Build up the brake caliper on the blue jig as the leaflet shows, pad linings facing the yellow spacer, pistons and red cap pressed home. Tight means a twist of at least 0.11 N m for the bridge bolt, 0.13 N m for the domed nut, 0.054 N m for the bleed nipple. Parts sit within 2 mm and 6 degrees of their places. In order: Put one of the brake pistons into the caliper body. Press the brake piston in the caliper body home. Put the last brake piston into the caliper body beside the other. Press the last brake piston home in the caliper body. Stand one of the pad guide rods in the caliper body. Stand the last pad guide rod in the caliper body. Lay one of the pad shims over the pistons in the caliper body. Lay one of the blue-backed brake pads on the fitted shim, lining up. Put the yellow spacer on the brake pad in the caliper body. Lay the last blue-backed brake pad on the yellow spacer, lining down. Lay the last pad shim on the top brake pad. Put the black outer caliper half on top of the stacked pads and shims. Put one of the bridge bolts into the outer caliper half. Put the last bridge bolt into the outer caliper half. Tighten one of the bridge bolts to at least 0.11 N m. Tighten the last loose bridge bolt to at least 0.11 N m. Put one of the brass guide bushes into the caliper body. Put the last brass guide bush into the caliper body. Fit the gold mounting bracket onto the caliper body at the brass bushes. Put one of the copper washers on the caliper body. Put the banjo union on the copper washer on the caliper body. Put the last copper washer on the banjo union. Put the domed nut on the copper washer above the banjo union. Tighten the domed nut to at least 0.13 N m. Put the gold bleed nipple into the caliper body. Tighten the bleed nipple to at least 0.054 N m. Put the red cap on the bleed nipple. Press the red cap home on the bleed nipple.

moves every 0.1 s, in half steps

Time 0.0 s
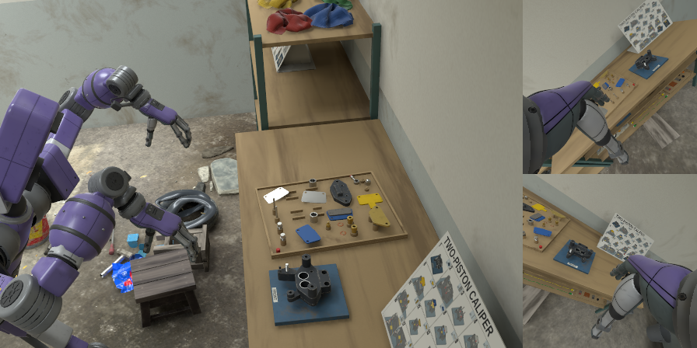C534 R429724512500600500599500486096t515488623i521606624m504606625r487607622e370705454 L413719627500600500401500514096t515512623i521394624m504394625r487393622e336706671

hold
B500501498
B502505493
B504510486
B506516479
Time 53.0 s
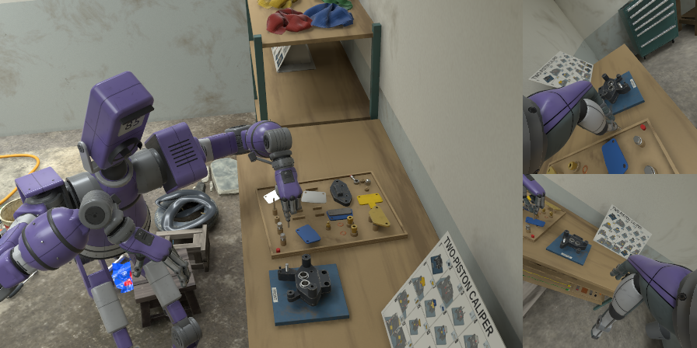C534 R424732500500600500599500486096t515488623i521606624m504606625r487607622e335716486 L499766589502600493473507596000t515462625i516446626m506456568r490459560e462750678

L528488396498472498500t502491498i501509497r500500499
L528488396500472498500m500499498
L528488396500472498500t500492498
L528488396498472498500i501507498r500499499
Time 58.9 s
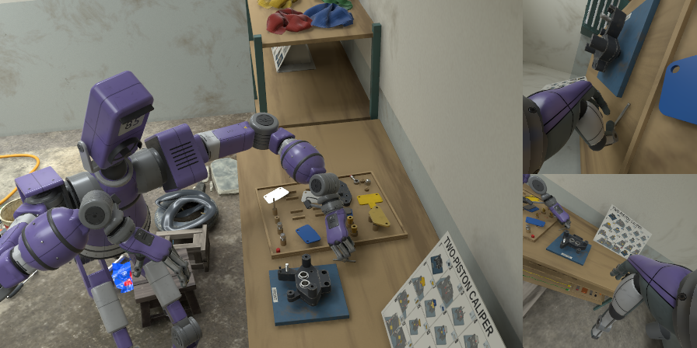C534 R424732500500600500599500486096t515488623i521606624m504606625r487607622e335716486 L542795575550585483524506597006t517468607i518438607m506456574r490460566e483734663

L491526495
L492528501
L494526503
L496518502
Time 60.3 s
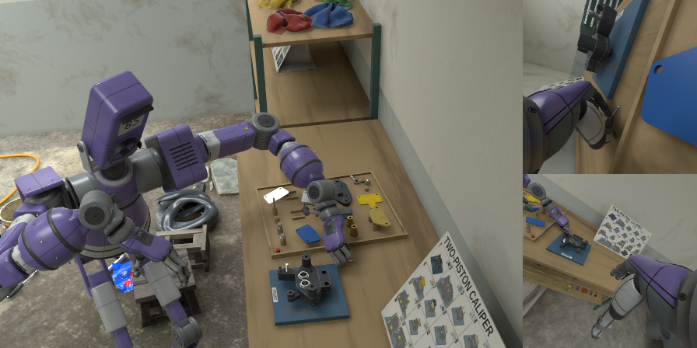C534 R424732500501600500599500486096t515488623i521606624m504606625r487607622e335716486 L540799574550584482524506597000t517463606i519443608m506456574r490460566e483734662

L500508504
Li500505500
Lt500501500i499500500
Lt501497499i500501499m500500498r500500498
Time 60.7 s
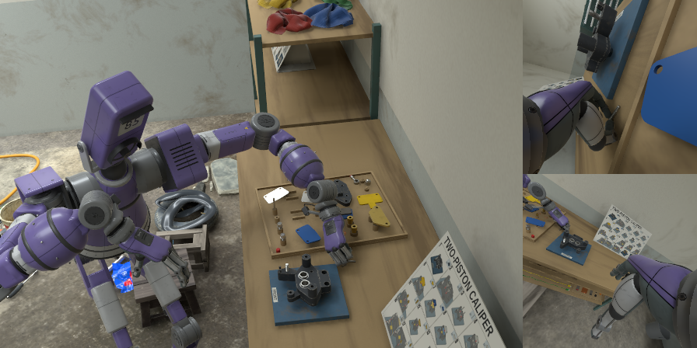C534 R424732500501600500599500486096t515488623i521606624m504606625r487607622e335716486 L540799574550585482524506597000t517466606i519446607m506456574r490460566e483734662

Lt501496499i501502499m500500497r500500497
hold
L500500502m500500497r500500497
L500492502t500498500i500502500m500500497r500500497
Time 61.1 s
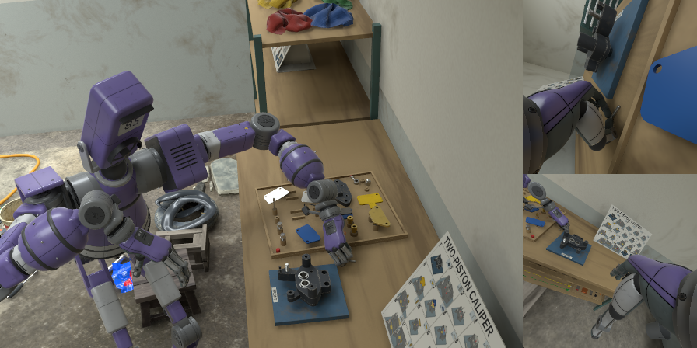C534 R424732500500600500599500486096t515488623i521606624m504606625r487607622e335716486 L540799575550585483524506597000t518464605i520447607m506456571r490460563e483734662

L500480502t500497499i500503499m500500497e497498506
L500470500t500498500i500502500m500500497r500500497e495498509
L500470500m500500497r500499498e495500507
L500476500t500499500m500500498e495504507
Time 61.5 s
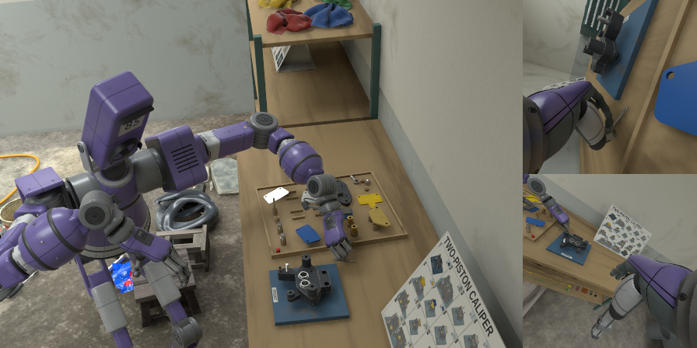C534 R424732500501600500599500486096t515488623i521606624m504606625r487607622e335716486 L540794575550585483524506597000t518462605i520449607m506456567r490459560e482734663

L500484500t500498500i500502500e496502504
L500494500t500497499i500502499r500499499e498500502
L500496500i500503499m500500499e500500500
Lt500497499r500499499e500500500
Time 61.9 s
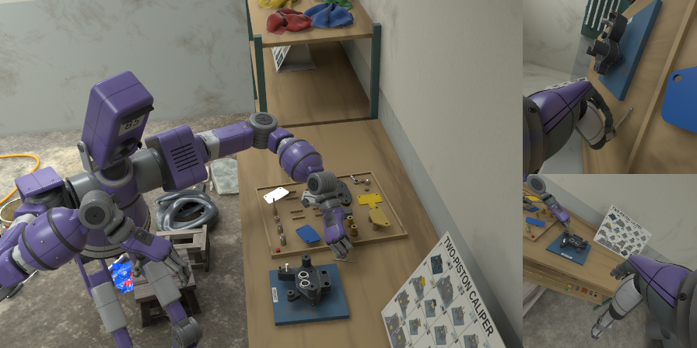C534 R424732500500600500599500486096t515488623i521606624m504606625r487607622e335716486 L540792575550585483524506597000t518461605i519450607m506456566r490458558e482734664

L500500500t500499500i500501500
Li500501500m500500501r500500501
Lt500498500
L500492500500500504500t500499499i500501499m500500502r500501502
L502478502503500510500t500502500i499496500m500500502r500501503
L506478501508502521500t500506500i499491500m500500502r500501505
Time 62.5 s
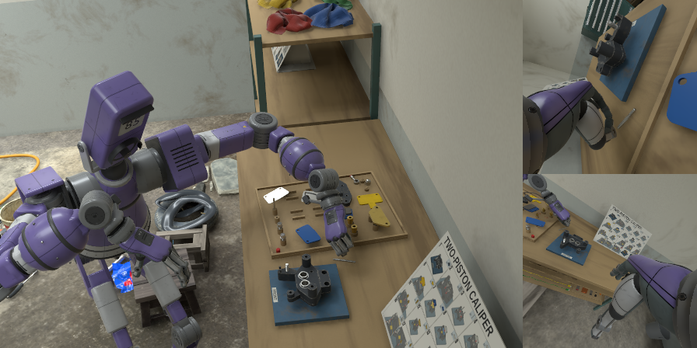C534 R424732500500600500599500486096t515488623i521606624m504606625r487607622e335716486 L540790575546587484523506597000t517462606i519448607m506456568r490459561e482734663

L508490503514504537500t500507501i498489501m500502505r500501505
L512500503520506550500t500505501r500501504
L515504504523506558500m500501504
L512508503520504552500i500499500
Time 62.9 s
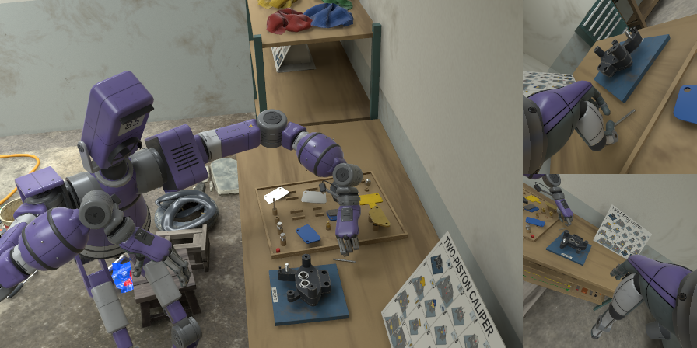C534 R424732500500600500599500486096t515488623i521606624m504606625r487607622e335716486 L541790576512599496526501596005t517468607i518438608m506458572r490460566e490726650

L508516499512502537500m500499501
L504520500506502519500m500499501
L502516502503500508500
L500510502m500499501
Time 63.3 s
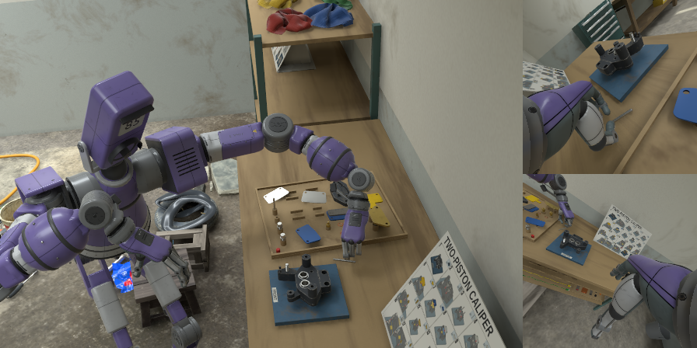C534 R424732500500600500599500486096t515488623i521606624m504606625r487607622e335716486 L542793577499600500527500596006t517468607i518438608m506457573r490460566e495723638

hold
hold
hold
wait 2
L495508493500498498500
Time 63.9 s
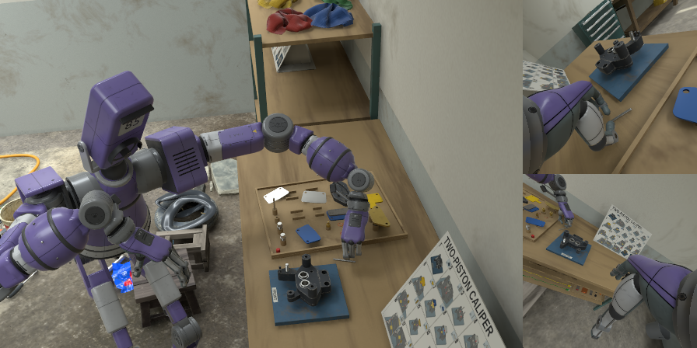C534 R424732500500600500599500486096t515488623i521606624m504606625r487607622e335716486 L541794577499600500527500596006t517468607i518438608m507457574r490460566e495723638

L488514487
L487520491
L490524497500498500500
L492526501
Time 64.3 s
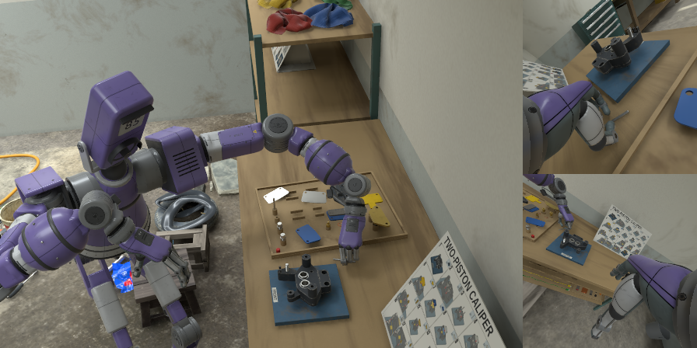C534 R424732500500600500599500486096t515488623i521606624m504606625r487607622e335716486 L539798575500600500526500597006t517468607i518438608m507457574r490460566e494724639

L494522503
L496512502
hold
hold
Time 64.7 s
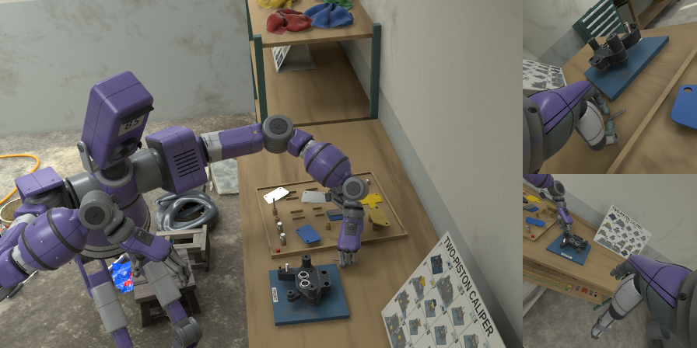C534 R424732500500600500599500486096t515488623i521606624m504606625r487607622e335716486 L539800575500600500525500597006t517468607i518438608m507457574r490460566e494725639

hold
Lt500495500i500505500
hold
hold
Li500505501
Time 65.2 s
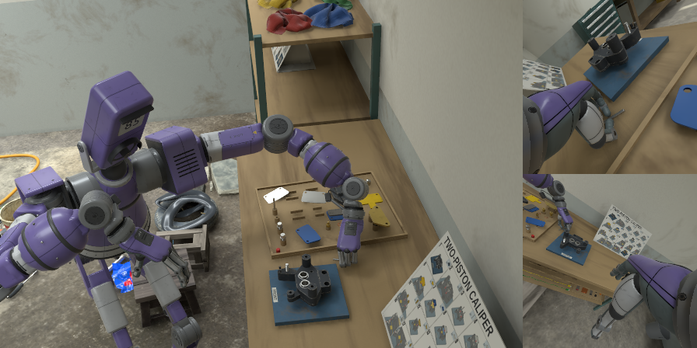C534 R424732500500600500599500486096t515488623i521606624m504606625r487607622e335716486 L538800575500600500525500597000t517464607i518442607m507457574r490460566e494725639

hold
Lt500499500i500505500
L500506502t500498500i500505500
Lt500497500i500501500
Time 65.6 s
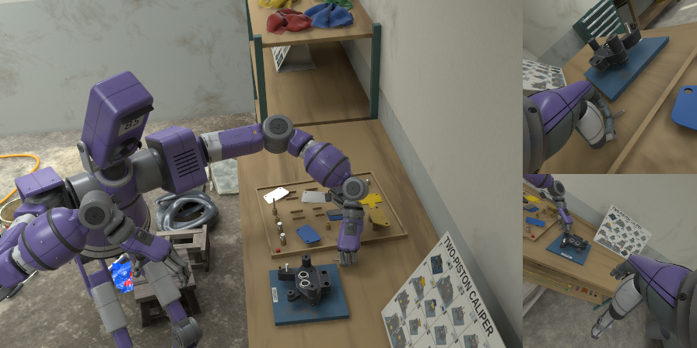C534 R424732500501600500599500486096t515488623i521606624m504606625r487607622e335716486 L538800575500600500525500597000t517463607i519447608m507457574r490460566e494725639

Lt500500499i500502499
Lt501498497i501503498m500500497r500500497
L500502502
L500494502t501497498i501505498m500500497r500500497
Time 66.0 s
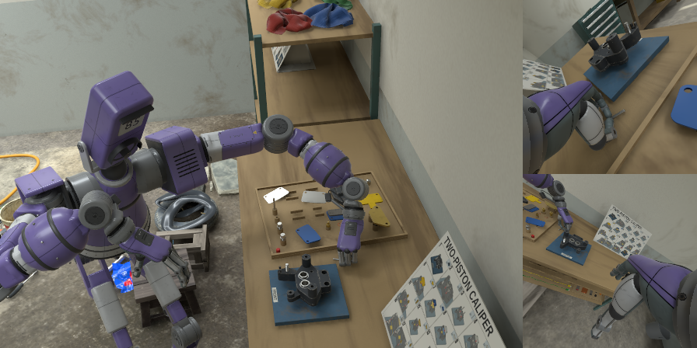C534 R424732500500600500599500486096t515488623i521606624m504606625r487607622e335716486 L538800575500600500525500597000t518463605i519447607m507457571r490460563e494725639

L500482502i500504499m500500497r500500497
L500470500m500500497r500500497
L500470500t500496499m500500497
L500480500m500500497r500499497
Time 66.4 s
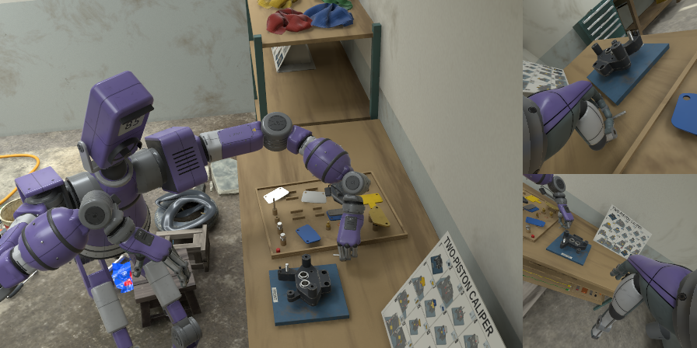C534 R424732500500600500599500486096t515488623i521606624m504606625r487607622e335716486 L538795575500600500525500597000t518463606i519448608m507456568r490460560e494723641

L500492500
L500496500m500500497
Lm500499498r500499499
hold
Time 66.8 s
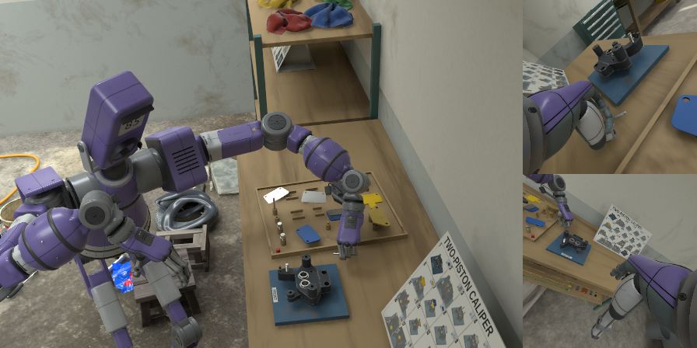C534 R424732500500600500599500486096t515488623i521606624m504606625r487607622e335716486 L538794575500600500525500597000t518463606i519447608m507456565r490458558e494723641

hold
hold
L498478502
L495456507500502500500
L487446524500504500500
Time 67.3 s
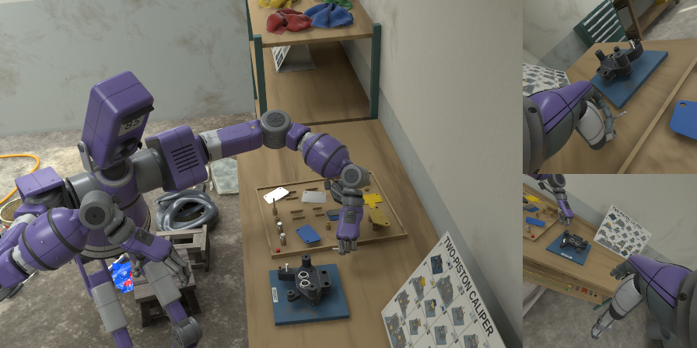C534 R424732500500600500599500486096t515488623i521606624m504606625r487607622e335716486 L538788576500600500526500597000t518463606i519447608m507455565r490458558e493723643

L477452541500506500500
L466472558500506500500
L461494565500508500500
L460508569502512500500
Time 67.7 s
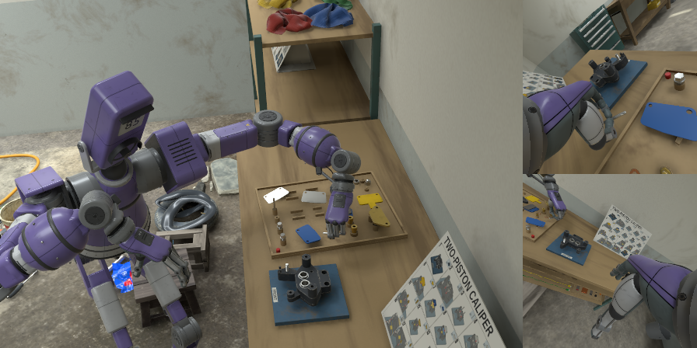C534 R424732500500600500599500486096t515488623i521606624m504606625r487607622e335716486 L531784588501600500531500595000t518463606i519447608m507455565r490458558e487729656

L460512569502514502500
L461512565500518502500e467538542
L461512563500524502500t500497499i501504497r500499499e472528533
L465510558500532500500e480518522
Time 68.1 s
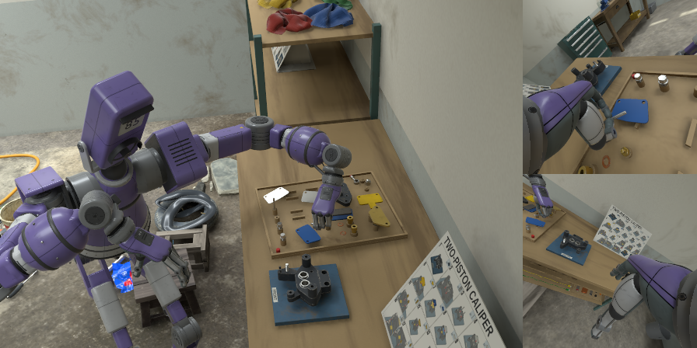C534 R424732500500600500599500486096t515488623i521606624m504606625r487607622e335716486 L523786602501600500544500590000t518463606i519447608m507455565r490458557e480738666

L468508554500538500500
L470508552502542502500
L473508545502544502500
L473508545500548502500
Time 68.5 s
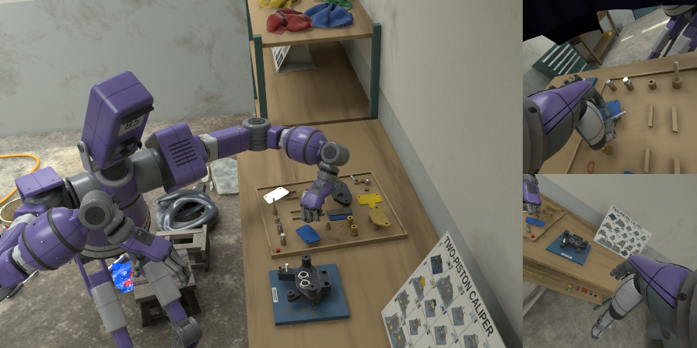C534 R424732500500600500599500486096t515488623i521606624m504606625r487607622e335716486 L516788612501600500569500572000t518463606i519447608m507455565r490457557e477740669

L473508543500550502500
L475508541502548500500
L475508541502548500500
L475508541500548502500
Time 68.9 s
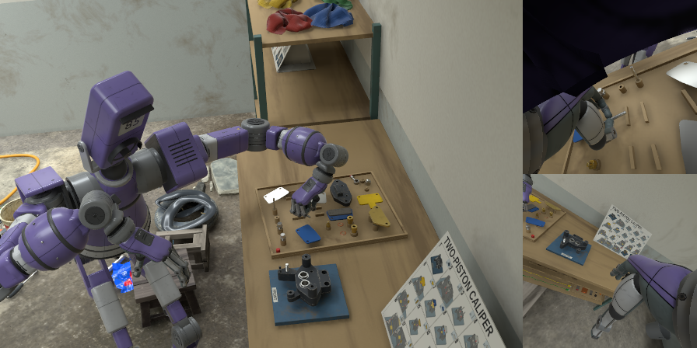C534 R424732500500600500599500486096t515488623i521606624m504606625r487607622e335716486 L511789621501600500590500544000t518463606i519447608m507455565r490457557e476741669

L475508541500548502500e495496507
L478506537502542500500e495488509
L483504528502532500500e495486509
L488504519500520500500e497490506
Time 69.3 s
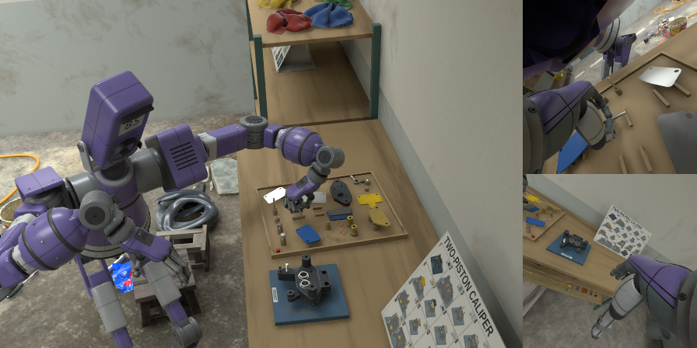C534 R424732500500600500599500486096t515488623i521606624m504606625r487607622e335716486 L507791628500600500598500518000t518463606i519447608m507455565r490457557e475740671

L493502511500512500500e498490504
Le500490502
hold
hold
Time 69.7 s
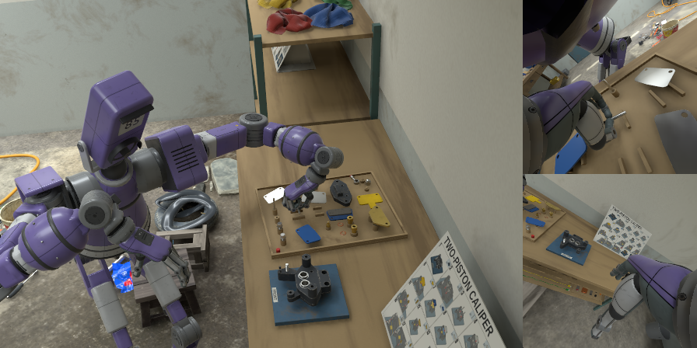C534 R424732500500600500599500486096t515488623i521606624m504606625r487607622e335716486 L506791629500600500599500514000t517463606i519447608m507455565r490457557e474738672

hold
hold
L500506500
L500510500
L500514500
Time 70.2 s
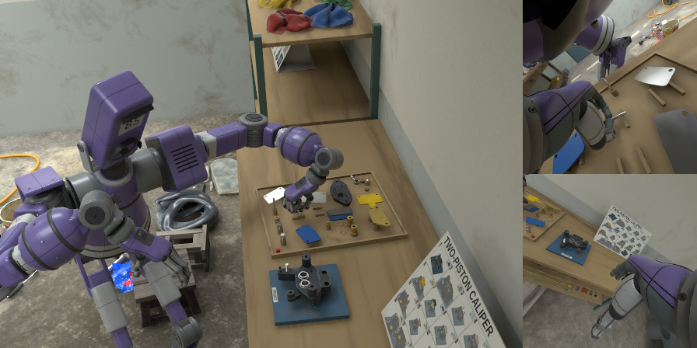C534 R424732500500600500599500486096t515488623i521606624m504606625r487607622e335716486 L506792629500600500599500515000t517463606i519447608m507455565r490457557e474738672

L500512500
L500510500
L500508500
L500506500
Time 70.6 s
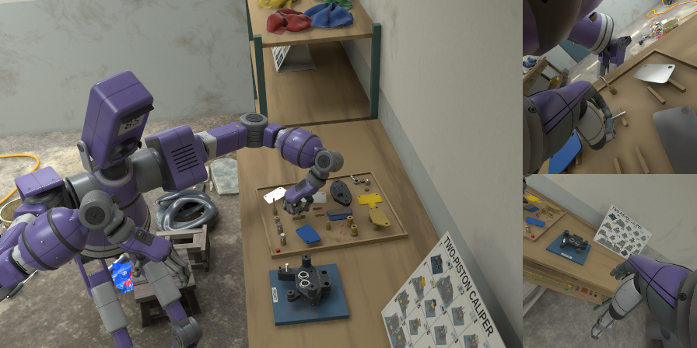C534 R424732500500600500599500486096t515488623i521606624m504606625r487607622e335716486 L506794629500600500599500515000t518463606i519447608m507455565r490457557e474738672

hold
hold
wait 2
L500500500500502500500t500499499i500502498
Lt499500500i500501500
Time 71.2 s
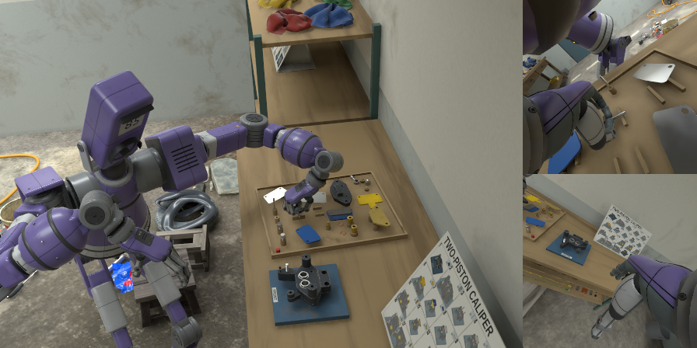C534 R424732500500600500599500486096t515488623i521606624m504606625r487607622e335716486 L506794629500600500599500514000t517463606i519447608m507455565r490457557e475738672

L500500500500500500500t500501500i500499500
L500500500500498500500t500502500i500498500
Lt501503500i500497500
L500498500500502500500t500505500i499493500m500500502r500501502
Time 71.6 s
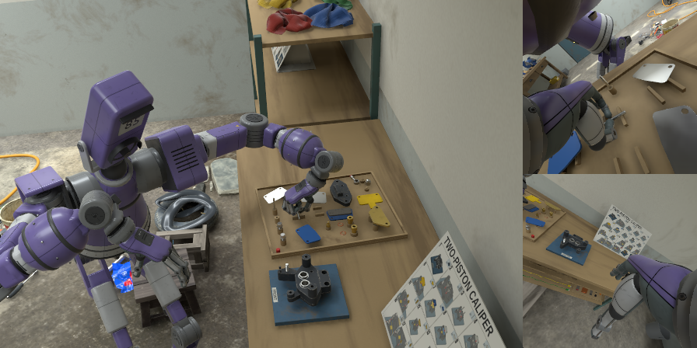C534 R424732500500600500599500486096t515488623i521606624m504606625r487607622e335716486 L506794629500600500599500515000t517465606i519446608m507455565r490457557e474738672

L500488500t500506500i499491500m500501505r500501505
L500474500500500500500t500503500m500500506r500502506
L500468500m499500506r500502506
L500470500m499500505r500501504e500492502
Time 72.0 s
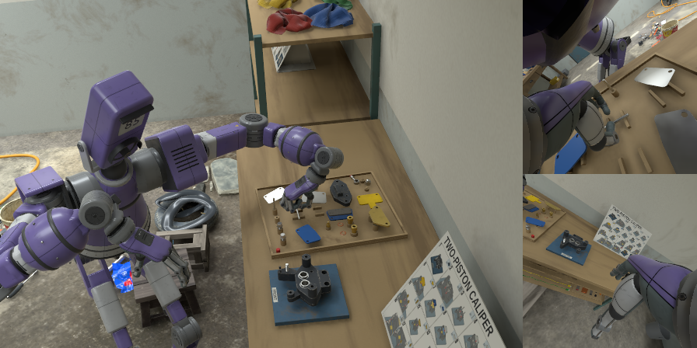C534 R424732500500600500599500486096t515488623i521606624m504606625r487607622e335716486 L506790629501600500599499514008t518469606i518437608m507456571r490459563e474738672

L500480500r500500503e500488502
L500488500r500500502e502492500
Le502492500
hold
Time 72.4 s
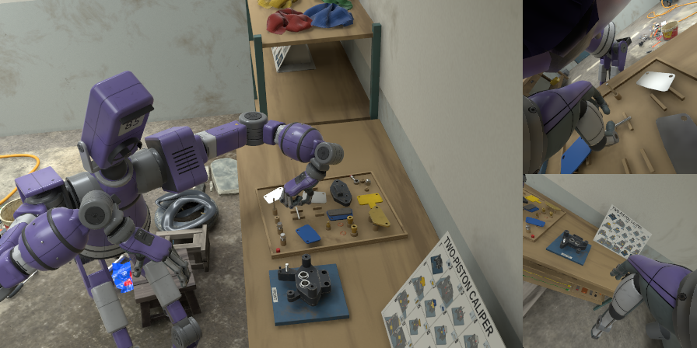C534 R424732500500600500599500486096t515488623i521606624m504606625r487607622e335716486 L506787629500600500599500514008t518469606i518436608m506456574r490460566e474736672

L500500500
hold
hold
hold
L500494500
